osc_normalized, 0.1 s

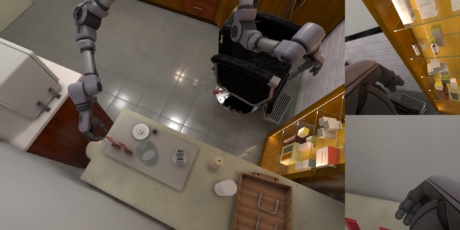R 464 -620 196, 44 44 -78, 72 -69 2, 24, tips 15 28 124, 22 66 125, 5 66 125, -11 40 66, -27 38 59. L 557 285 379, 11 -5 -99, -5 -100 5, 96, tips 15 12 123, 26 -105 124, 5 -106 125, -16 -106 122, -40 -102 103. Base. Camera 829 -397 1054, -37 13 -92, 33 94 0

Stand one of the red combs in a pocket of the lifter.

[0.000, 0.000, 0.000, 0.000, 0.000, 0.000, 0.51, 0.000, 0.000, 0.000, 0.000, 0.000, 0.000, 0.000, 0.000, 0.000, 0.000, 0.000, 0.000, 0.000, 0.000, 0.000, 0.000, 0.000, 0.000, 0.000, 0.000, 0.000, -1.00, 0.000, 0.000, 0.000, 0.000, 0.000, 0.000, 0.000, 0.000, 0.000, 0.000, 0.000, 0.000, 0.000, 0.000, 0.000, 0.000, 0.000, 0.000]
